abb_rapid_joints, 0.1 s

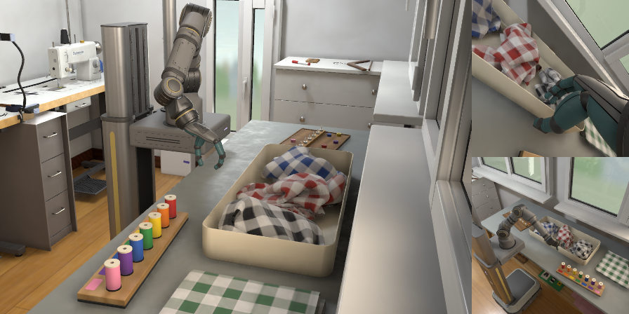R joints 48 33 -30 100 71 54 -109, 303 -406 148, 5 -1 -100, 99 -16 5, 38, tips 13 14 104, 21 64 105, 5 65 105. Torso joints 553. Base. Camera 723 -1545 580, -28 91 -32, 95 30 2
MoveAbsJ [47.9,33.3,-29.9,100.2,70.7,54.1,-109.0], vmax, fine, tool0;
g_MoveTo 38.1;
Set_thumb [13.1,13.7,104.3];
Set_index [20.6,64.1,104.9];
Set_middle [5.5,64.6,105.0];
Set_torso [553.2];
Set_base [0.0,0.0,0.0];

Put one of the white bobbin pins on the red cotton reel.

MoveAbsJ [40.9,27.7,-26.8,107.5,70.6,49.3,-109.5], vmax, fine, tool0;
g_MoveTo 38.4;
Set_thumb [13.2,13.8,104.3];
Set_index [20.5,63.7,104.8];
Set_middle [5.4,64.0,105.0];
Set_base [-0.1,-0.1,0.0];
